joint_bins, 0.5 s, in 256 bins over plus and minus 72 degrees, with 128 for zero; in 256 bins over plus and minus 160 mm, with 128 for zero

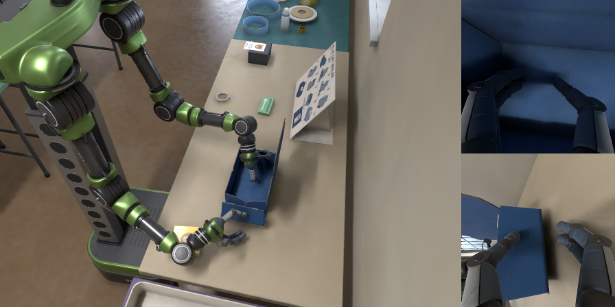R joints 27 1 79 107 -82 54, 581 -232 65, 75 54 -37, -5 -52 -85, 60, tips 0 -39 145, 12 38 147, -12 38 146. L joints -15 16 85 32 -77 92, 616 39 23, 35 6 -94, -7 -99 -9, 49, tips 0 33 145, 12 -33 146, -12 -33 146. Torso joints 582. Base. Camera 672 -911 1243, -12 64 -75, 99 17 -1

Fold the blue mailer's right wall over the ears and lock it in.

112 125 141 123 139 128 127 128 127 128 128 128 128 128 128 128 128 128 128 128 128 128 123 128 128 128 128 128 128 128 128 128 128 128 128 128
